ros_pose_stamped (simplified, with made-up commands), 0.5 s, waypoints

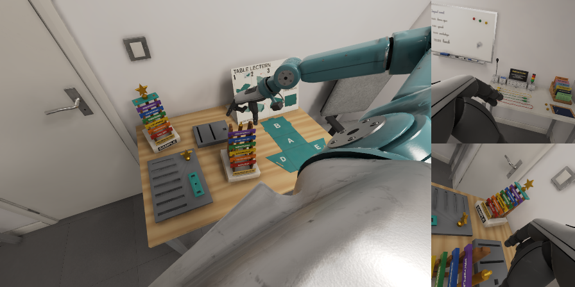R 375 -437 1056, 2 -2 -100, 92 39 1, 65, tips 15 -7 124, 16 103 125, 6 44 75. L 381 484 1345, 75 14 -64, 15 -99 -4, 96, tips 15 12 123, 21 -106 124, 4 -106 125. Base. Head -42 51. Camera 90 -51 1480, 47 -42 -77, -67 -75 0
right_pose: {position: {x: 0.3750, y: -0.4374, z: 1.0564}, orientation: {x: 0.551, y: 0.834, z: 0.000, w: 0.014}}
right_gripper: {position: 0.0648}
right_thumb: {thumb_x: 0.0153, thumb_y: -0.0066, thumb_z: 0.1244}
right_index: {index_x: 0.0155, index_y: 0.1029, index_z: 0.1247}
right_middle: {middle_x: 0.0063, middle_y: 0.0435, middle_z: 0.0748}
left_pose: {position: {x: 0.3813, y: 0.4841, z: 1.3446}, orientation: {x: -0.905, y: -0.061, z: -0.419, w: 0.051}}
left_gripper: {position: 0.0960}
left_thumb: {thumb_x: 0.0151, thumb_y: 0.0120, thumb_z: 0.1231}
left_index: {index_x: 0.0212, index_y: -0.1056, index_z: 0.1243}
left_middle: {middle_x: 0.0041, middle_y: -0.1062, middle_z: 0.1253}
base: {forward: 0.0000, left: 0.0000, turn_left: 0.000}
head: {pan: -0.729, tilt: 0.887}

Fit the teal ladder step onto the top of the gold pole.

right_pose: {position: {x: 0.3919, y: -0.3580, z: 1.0500}, orientation: {x: 0.460, y: 0.880, z: 0.005, w: 0.117}}
right_gripper: {position: 0.0340}
right_thumb: {thumb_x: 0.0160, thumb_y: 0.0143, thumb_z: 0.1101}
right_index: {index_x: 0.0156, index_y: 0.0811, index_z: 0.1130}
right_middle: {middle_x: 0.0063, middle_y: 0.0436, middle_z: 0.0748}
left_pose: {position: {x: 0.3812, y: 0.4844, z: 1.3445}, orientation: {x: -0.905, y: -0.061, z: -0.419, w: 0.051}}
base: {forward: -0.0001, left: 0.0000, turn_left: 0.000}
